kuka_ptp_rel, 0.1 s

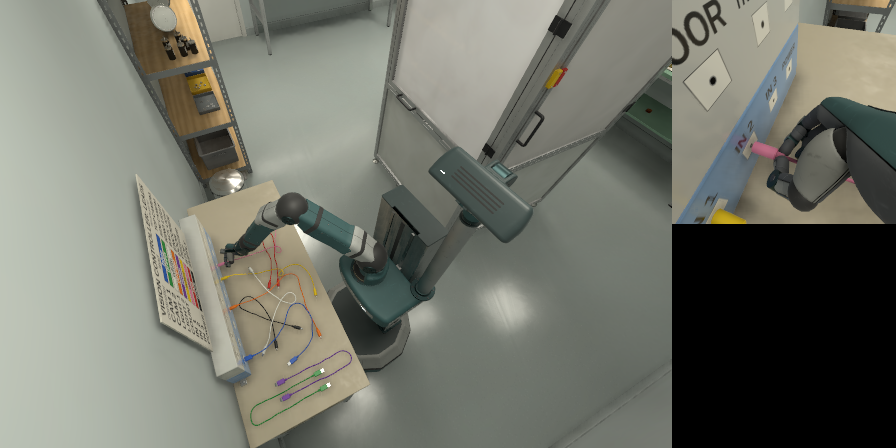R joints 45 45 105 -6 70, 524 -407 39, 61 19 -77, -12 -94 -32, 0, tips 18 37 106, 19 54 108, 7 43 71. Torso joints 621. Base. Camera 437 343 1283, -30 -45 -84, -84 54 1

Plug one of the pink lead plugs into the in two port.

PTP_REL {A1 -0.04, A2 0.12, A3 -0.27, A4 0.15, A5 0.03}
